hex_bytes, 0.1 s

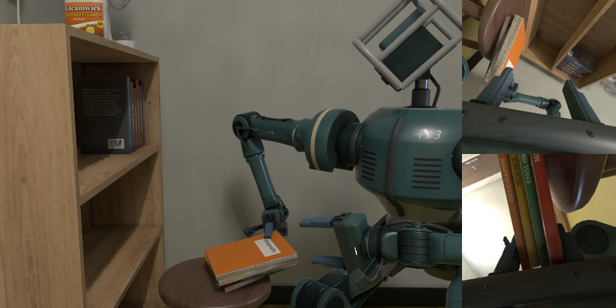R 105 429 1085, -19 12 -98, 16 98 9, 47. L 167 313 808, -73 20 66, -32 -94 -7, 76. Camera 528, 0 16 99, 100 0 0

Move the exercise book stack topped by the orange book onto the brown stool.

7EB8237EF81F7F37BFB2E8028077E2800800800504
